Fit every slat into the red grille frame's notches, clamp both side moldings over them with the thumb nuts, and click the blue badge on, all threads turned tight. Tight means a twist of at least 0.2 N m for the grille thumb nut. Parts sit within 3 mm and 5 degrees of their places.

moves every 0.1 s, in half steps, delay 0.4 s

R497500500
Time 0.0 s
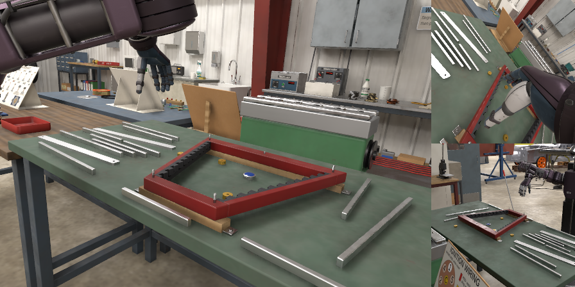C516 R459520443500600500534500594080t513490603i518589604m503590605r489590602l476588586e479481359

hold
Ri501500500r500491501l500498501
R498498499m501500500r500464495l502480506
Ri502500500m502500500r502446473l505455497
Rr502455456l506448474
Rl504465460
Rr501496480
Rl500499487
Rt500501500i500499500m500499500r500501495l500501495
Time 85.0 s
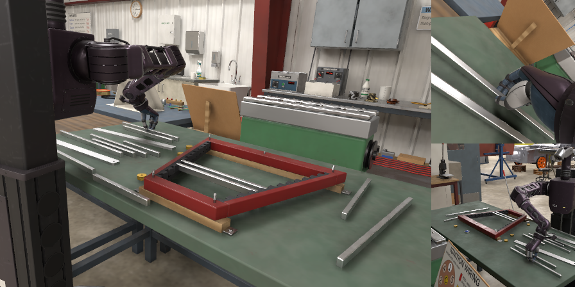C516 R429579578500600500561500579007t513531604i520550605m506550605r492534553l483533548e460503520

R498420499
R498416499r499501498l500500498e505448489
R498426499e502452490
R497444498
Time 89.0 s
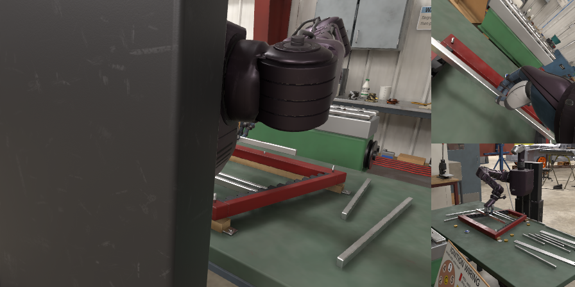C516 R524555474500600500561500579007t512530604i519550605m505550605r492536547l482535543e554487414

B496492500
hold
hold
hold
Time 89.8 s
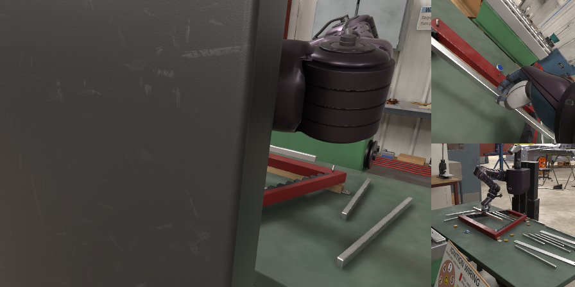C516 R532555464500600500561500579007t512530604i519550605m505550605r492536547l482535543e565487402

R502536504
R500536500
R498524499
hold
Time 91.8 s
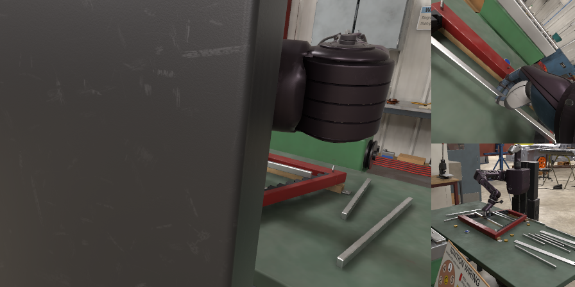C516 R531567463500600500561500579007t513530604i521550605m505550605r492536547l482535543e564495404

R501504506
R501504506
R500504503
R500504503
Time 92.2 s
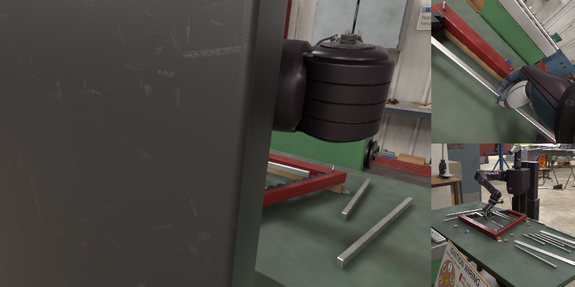C516 R530567464500600500561500579007t512530604i521550605m505550605r492536547l482535543e562496405

R498506499
R499510494
hold
R498502496
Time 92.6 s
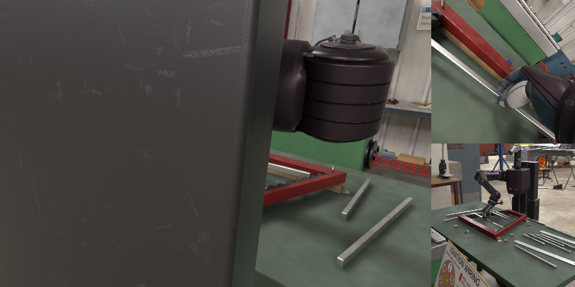C516 R530569465500600500561500580007t512530604i521550605m505550605r492536547l482535543e562496405

hold
hold
hold
Rt503514495i498493497m500494498
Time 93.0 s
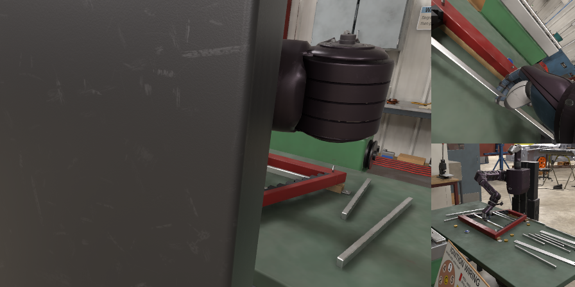C516 R530571465500600500561500580007t512530604i521550605m505550605r492536547l482535543e562497405

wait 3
R497500498t501507498i499496499m500497499
Rt500499500i501500500m499500500
Rt500498500i500502500m500502500
Rt500497500i500502500m500503500
hold
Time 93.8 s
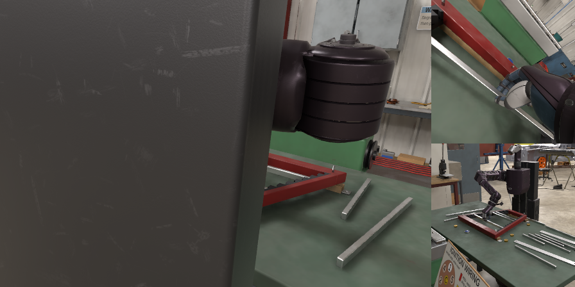C516 R530571465500600500561500579007t513530604i520550605m506550605r492536547l482535543e562497405

Ri500501500m500501500
R498498499
R498496499
R498486499t500499500i500499500r500500501l500500501
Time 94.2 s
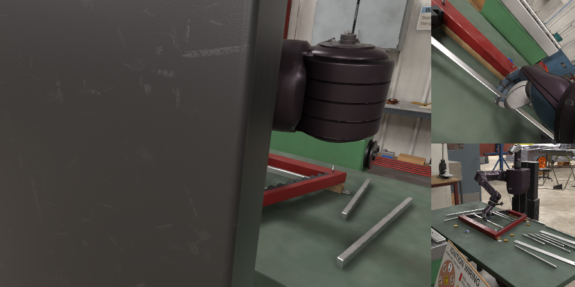C516 R530571465500600500561500579011t513528604i520552605m505553606r492536547l482535543e562497405

R498472499r500499504l501498502
R505452496500498500500r500499503l500499504
R516430491500490500500i499500500r500498505l500499503
R531430483500480500500i500501500r500499504e545448468
R549452475500468500500r500499504l500500501
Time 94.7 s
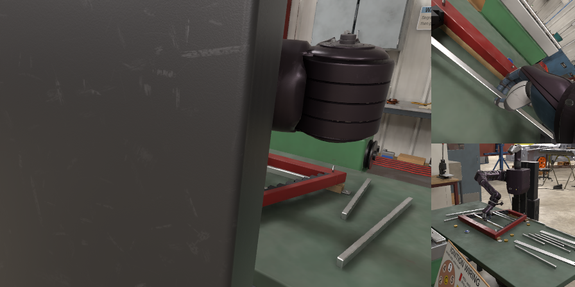C516 R530570465500600500561500579014t513527604i520553605m505554606r492536548l482535543e562496405

R558478472500462500500r500500502l500500501
R563490473500460500500r500500502l500500501
R563496473500460500500r500500501l500500501
R562498470500460500500l500500501e568498438
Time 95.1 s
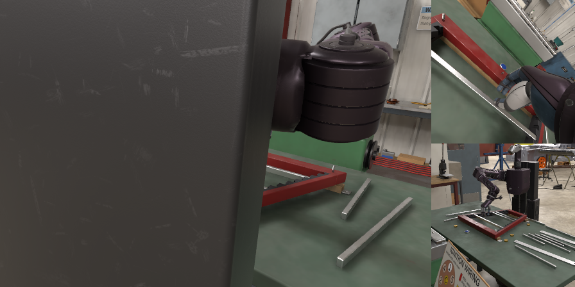C516 R534558463500600500555500583014t513526604i520553605m505554606r492534553l482533547e568488401

R561500469498460499500l500500501e557494440
R561498472498460499500l501500502
R560498474500460500500t500499500
R561500472500460500500e549518437
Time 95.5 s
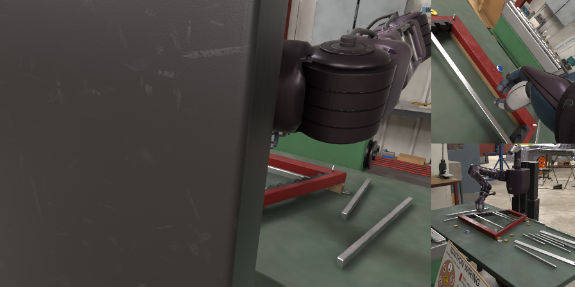C516 R546555458500600500530500595015t513526604i520553605m505554606r492534555l482533548e584486390

R561500472500460500500e545526439
R562500470500460500500
R561498472500460500500
R561498472500460500500
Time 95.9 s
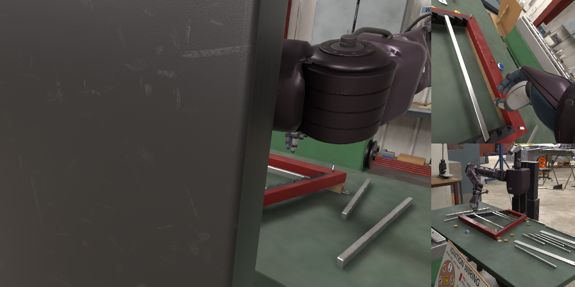C516 R559555452500600500502500600015t513526604i520553605m505554606r492534556l482533550e595486377

R563498473500460497500
R561500472500458497500
R560500474500458500500
R561500472500458500500
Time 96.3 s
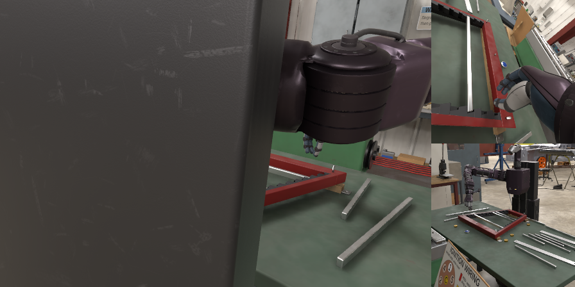C516 R573555446500600500474500597015t512525604i520553605m505554606r492534556l482533550e603491365

R559502471500460500500
R557508474500462500500
R550516477500464500500
R543524481500470497500
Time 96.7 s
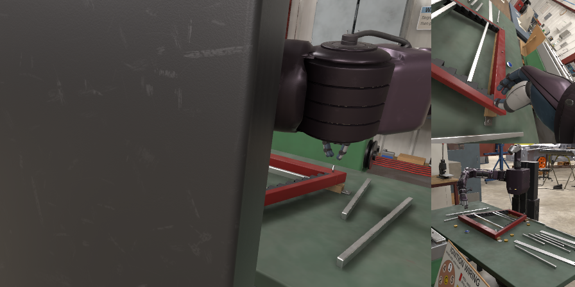C516 R586555441500600500448500585015t512525604i520553605m505554606r492534556l482533550e607498358

R532536486500478497500e497516515
R517550493500488497500e495518514
R506556495500494500500
R500550497
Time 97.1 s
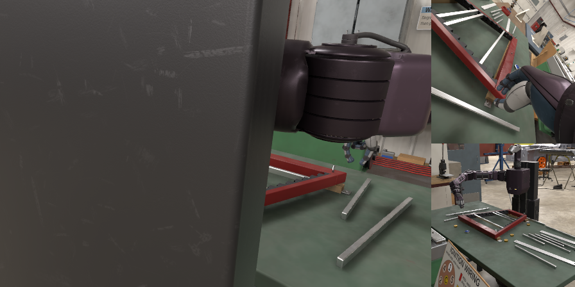C516 R598557436499600500427499569016t512525604i520553605m505554606r492534556l482533550e607504357

R498534499
hold
hold
hold
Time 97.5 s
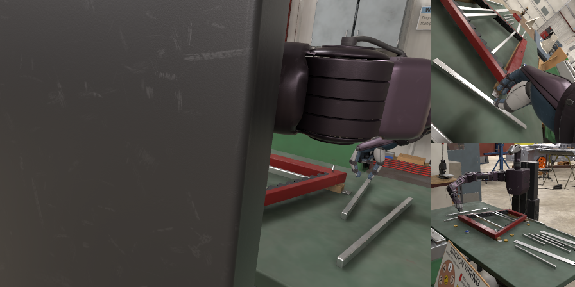C516 R603566434500600500420500560016t512525604i520553605m505554606r492534556l482533550e607508360

hold
hold
hold
R497498500
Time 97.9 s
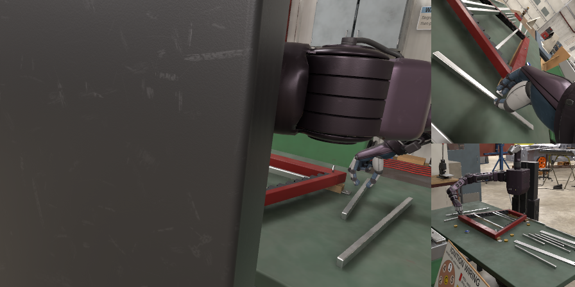C516 R603571434499600500420500560016t512525604i520553605m505554606r492534556l482533550e606510361

hold
hold
R498498499
hold
R497506498t500499500i500502500m500501499
R494522498
R494534498m500501500
R496538499t500499500
R497528498
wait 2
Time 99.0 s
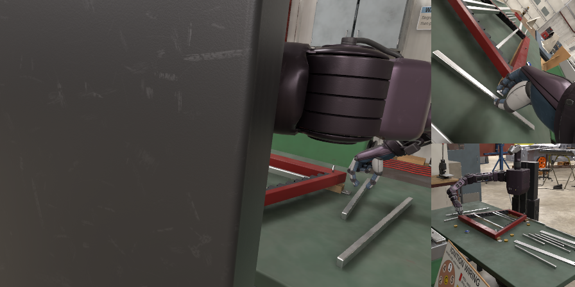C516 R603572434500600500420500560017t512525604i520555605m505554605r492534556l482533550e606511361

hold
Rt500504500i500495500m500494500
hold
Rt500504500i500495500m500499499
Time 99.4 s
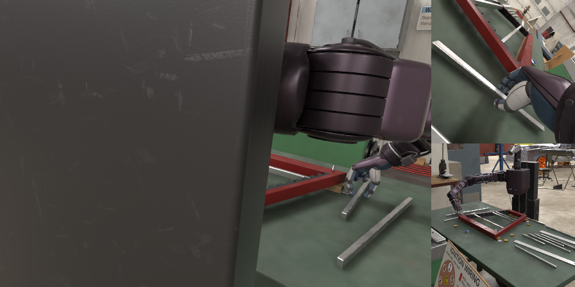C516 R602578434500600500420500560018t512524604i520555605m506555605r492534556l482533550e605514362

Rt500504500i500495500m500502499
Rt500504500i500495500
Rt500501499i499498499m500499500
R497500500t501507498i498496498m500495499r500500499l500500499
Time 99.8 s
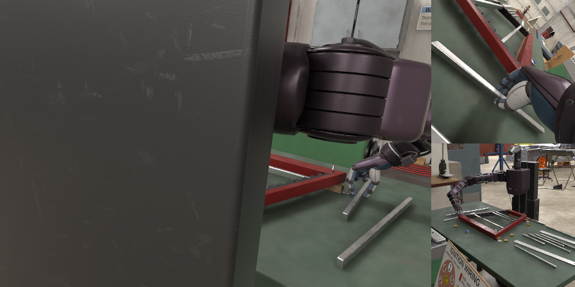C516 R602578434500600500420500560011t512527604i520551605m506551606r492534556l482533550e605514361

Rt502512496i498494497m499492498r500500497l500500498
R497498500t502514495i499493497
R498496499i499492497m499494498l500500498
R498486499r500500498l501500498
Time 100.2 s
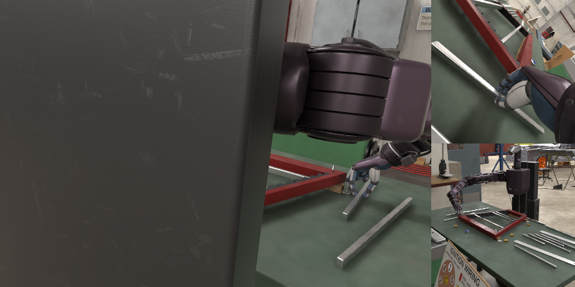C516 R602578434500600500420500560011t512528604i520550606m506552605r492534556l482533550e605514361

R498470499r500500498
R496446499t501513496r500500498l500500498e505468493
R496420499
R481410499500508500500r500500498l500500498
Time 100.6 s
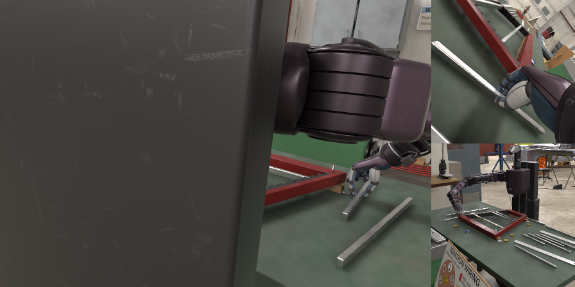C516 R602578434500600500420500560007t513529604i520549605m505549605r492534553l482533548e605514362

R458416500500520500500
R439436504498530499500
R428462506498536499500m500494497r500501498l500501499e505464472
R422482507500540500500e501464484
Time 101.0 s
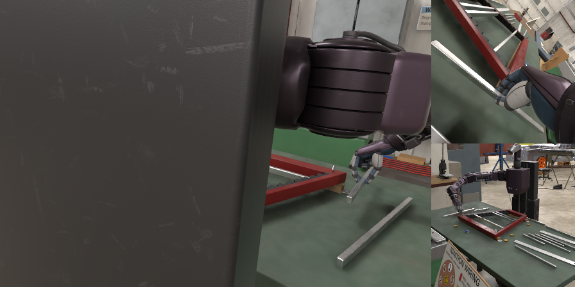C516 R602566434500600500420500561007t512529604i520549605m505549605r492533551l482533546e606509360

R421492506502540501500e500470490
R421496506502540501500e496470502
R421498506500540500500e491468516
R421496506499540502500r499501499l500501499e486462527
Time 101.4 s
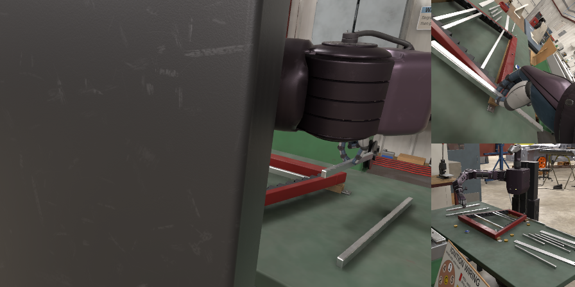C516 R590555435501600500436501576007t512529604i520549605m505549605r492534549l482534544e608501354

R421496506500538503500
R422498507502538501500
R422498507500540500500
R422498507500542500500
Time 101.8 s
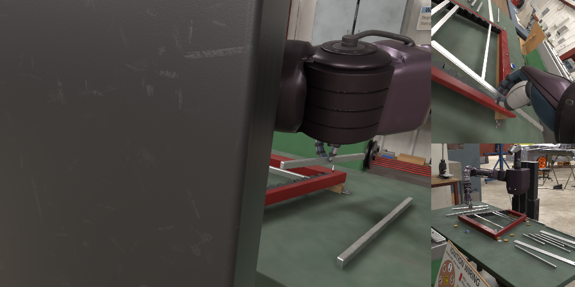C516 R574555436501600500459501591007t512529604i520549605m505549605r492534548l482534544e607494355

R422498507502540501500
R422498507502540501500e459496569
R422496507502540501500e447492575
R422496507500540500500e438492579
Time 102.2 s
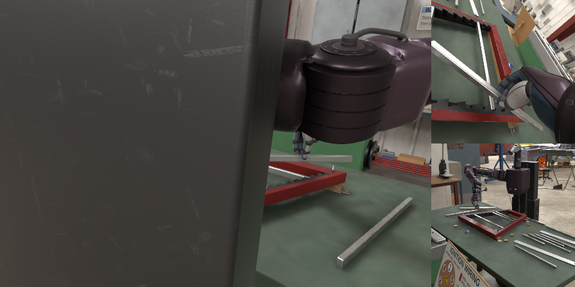C516 R559555437501600499485501599007t512529604i520549605m505549605r491535547l482535543e603489364

R421498506500540500500e429482577
R421500506500540500500e409466578
R422498507500538500500e398454570
R425500506500538500500e390454560
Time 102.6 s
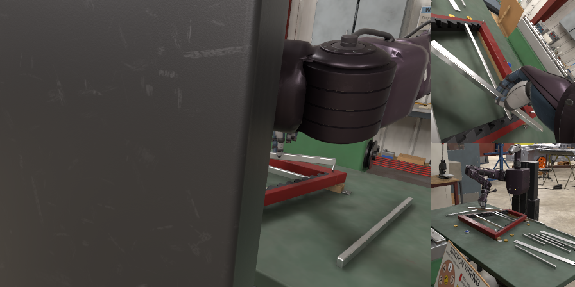C516 R543555439500600500513500599007t512529604i520549605m505549605r491535547l482535543e595489378

R429502504500536500500e388458549
R437510503500532500500e396468537
R447516502500526500500e413488530
R464526502500518500500e445510523
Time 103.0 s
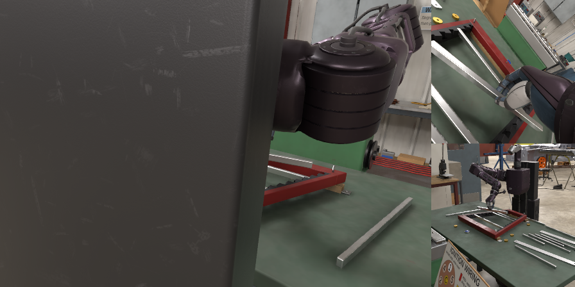C516 R527555440500600500540500592007t512529604i520549605m505549605r491535547l482535543e577483393

R484532501
R497528500
R500514500
R498502499
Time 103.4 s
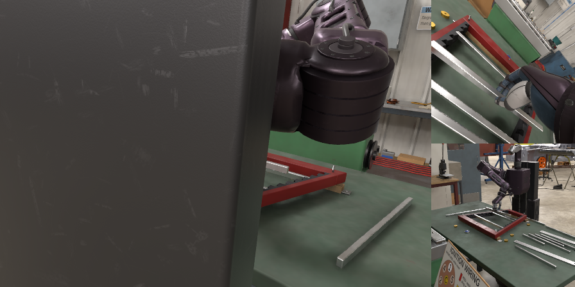C516 R516558441500600500559500581007t512529604i520549605m505549605r491535547l482535543e557477402

hold
hold
R496506499500504497500
R496514499498506496500e493524510
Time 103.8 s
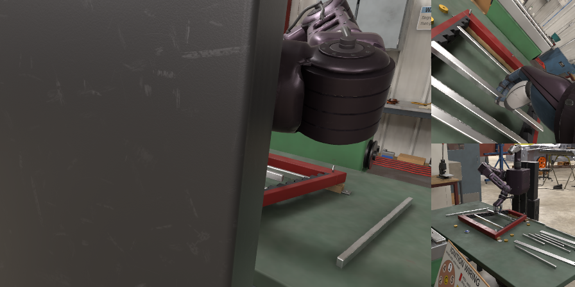C516 R515563442500600500560500580007t512529604i520549605m505549605r491535547l482535543e553481404

R494518498i499494498r500501500e500532510
R497516498e507530507
R496510495e507522505
R494504491e505518503
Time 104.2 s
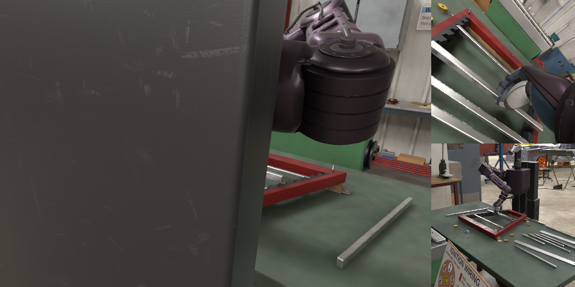C516 R514564442501600500562500579007t512529604i520549605m505549605r491535547l482535543e553481404

R491500491e499508502
R490498493e494500501
R489498495e492496501
R488498499e489496502
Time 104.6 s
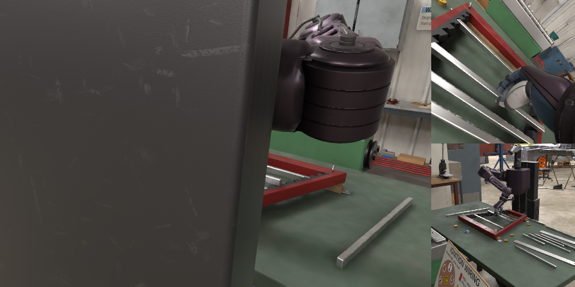C516 R514567441502600499562500578007t512529604i520549605m505549605r491536547l482535543e553487406

R488500504e491502503
R489500505e491504503
R495502504e496506502
R499504504
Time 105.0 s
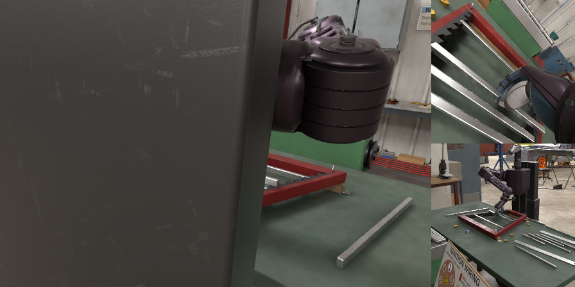C516 R512567440502600499562500578007t512529604i520549605m505549605r491536547l482535543e553488406

R501506506
R503504507
R502504504
R500504503
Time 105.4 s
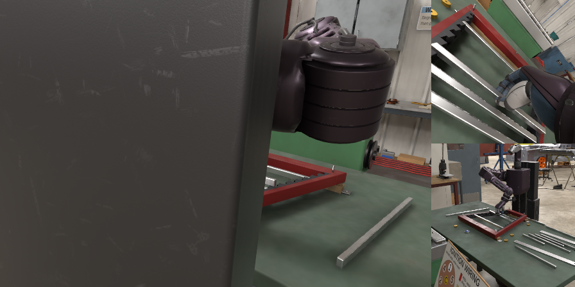C516 R511567441502600499562500578007t512529604i520549605m505549605r491536547l482535543e551488407

R500508497
R498512496
hold
R500502497
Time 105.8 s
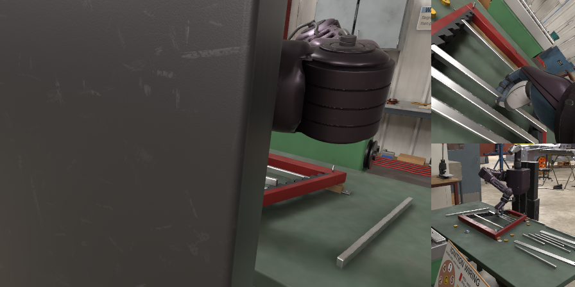C516 R512568442502600499562500578007t512529604i520549605m505549604r491536547l482535543e552489407

hold
hold
hold
hold
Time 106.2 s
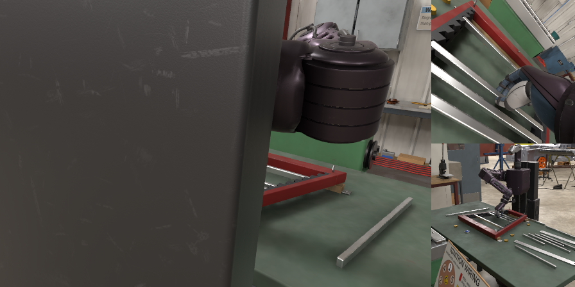C516 R512570442502600499562500578007t512529604i520549605m505549605r491536547l482535543e552491407

hold
R498500499
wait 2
R500502497t502510497i499495499m500495498
Rt501504499i500498499m500498499
Rt500499500i500501500m500501500
Rt500497500i500503500m500503500
hold
R498500499
Ri500501500r500500501l500500501
R497496500r500499504l500500503
R498494499r500499503l500499503
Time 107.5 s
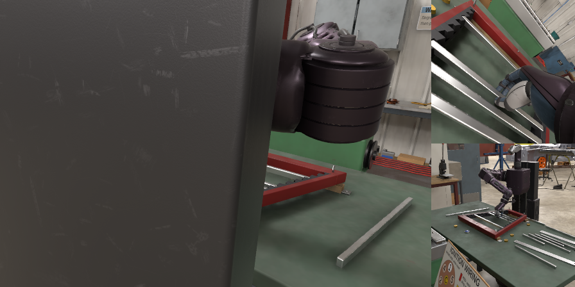C516 R512571441502600499562500578011t512527604i521551605m505551605r491536547l482535543e552491407

R498482499r500498505l501498505
R498468499r500500503l501498503
R498448499502500501500r500501503l500499502e508462489
R498436499r500500502l500500501e503440482
R500440497500500503500r500499502l500500501e494436481
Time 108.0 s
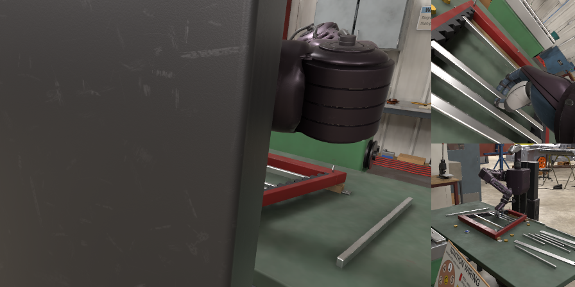C516 R512570441502600499562500578014t512526604i520552605m505552605r491535550l481535545e552491407

R498456499r500499502e496454485
R498478499502500501500l500500501e499478492
hold
hold
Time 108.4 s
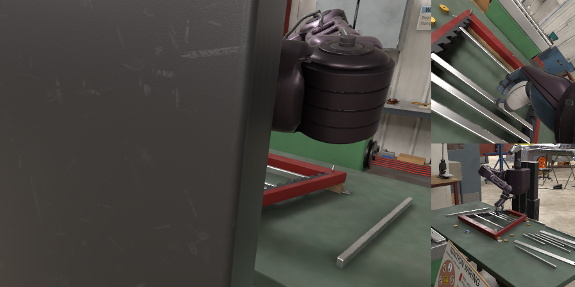C516 R512561442501600500562500578014t512526604i520552605m505553605r491535554l482533548e553483405

Rl501500501
hold
B501502500
B504506500
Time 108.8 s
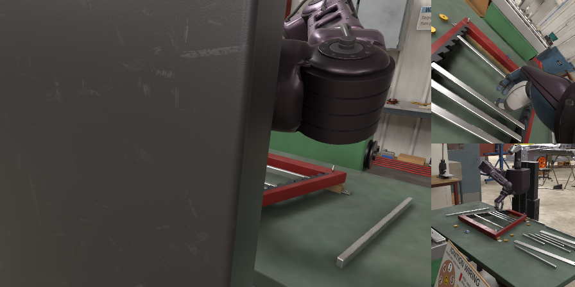C516 R512555441500600500562500578014t512526604i520552605m505553605r492534555l482533549e552477403

B507514500
B512522500
B516529500
B520535500
B522542500
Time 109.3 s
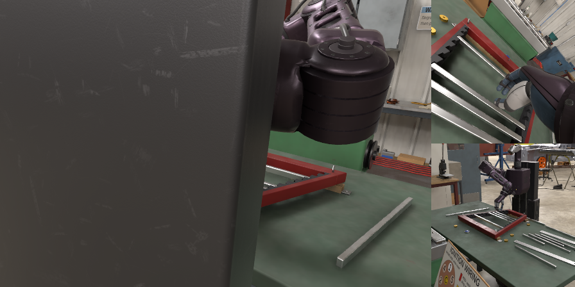C516 R512555442500600501562500578014t512526604i520552605m505553605r492534556l482533550e552477404

B526547500
B529552501
B531557501
B532561500
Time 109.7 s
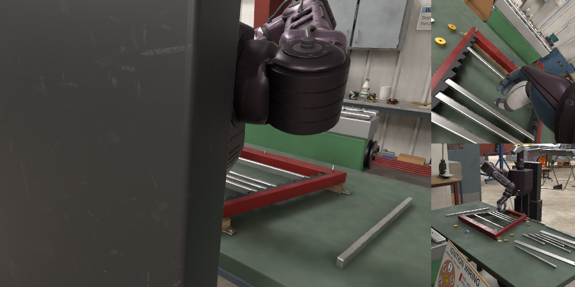C516 R503555452500600500562500578014t512526604i520552605m505553605r492534556l482533550e543477414

B534562500
B535563500
B535564500
B535564500
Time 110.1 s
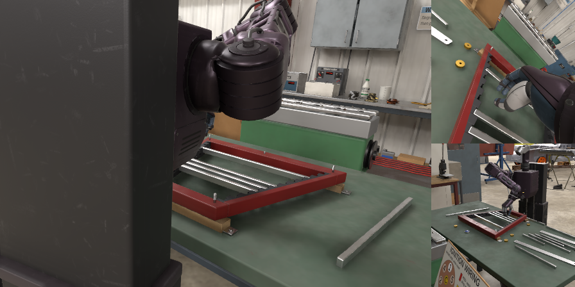C516 R488555471500600500562500578014t512526604i520552605m505553605r492534556l482533550e528477433

B534563501
B533561501
B532558500
B530553500
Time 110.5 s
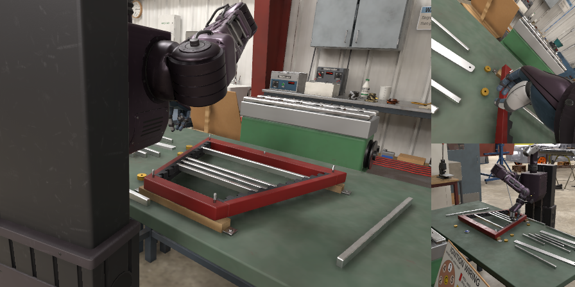C516 R468555494500600500562500578014t512526604i520552605m505553605r492534556l482533550e508477456

B527550500
R500498497 B524544500
B521538500
B517531501
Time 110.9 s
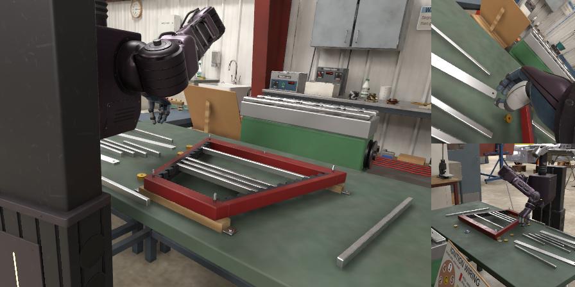C516 R449555517500600500562500578014t512526604i520552605m505553605r492534556l482533550e489477479

B514526500
B510518500
B505510500
hold
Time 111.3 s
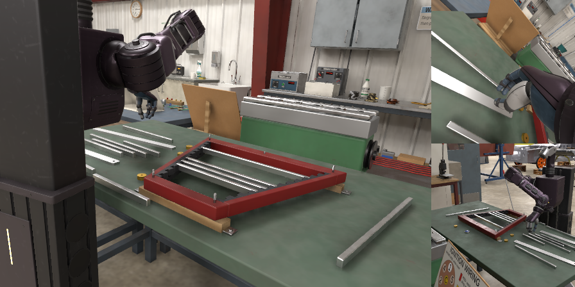C516 R435555534500600500562500578014t512526604i520552605m505553605r492534556l482533550e476477495

hold
hold
hold
hold
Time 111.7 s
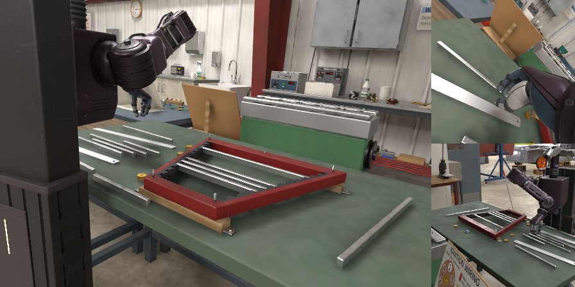C516 R429555541500600500562500578014t512526604i520552605m505553605r492534556l482533550e469477503

hold
hold
R499498512t500496500i499504500m500504500
R499498529
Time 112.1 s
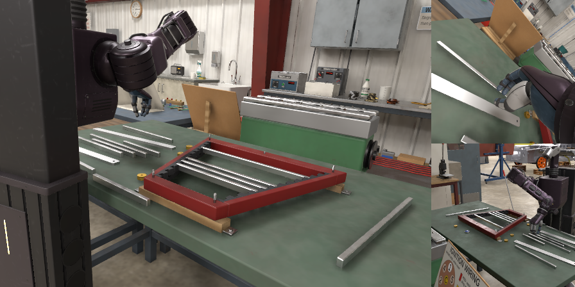C516 R429555541500600500562500578014t512526604i520552605m505553605r492534556l482533550e469477503

R501500552500498500500e501524508
R501502569e505542513
R502506577500498500500e505558518
R502514577e498568520
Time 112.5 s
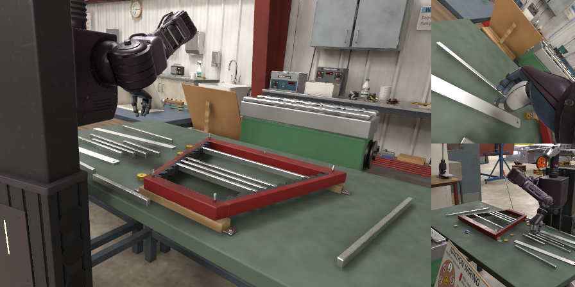C516 R429555542500600500562500578017t512524604i520554605m505554605r492534556l482533550e469477503

R502528560e499568516
R500540539e499566512
R499548519503498500500e501564508
R498552506e504562505
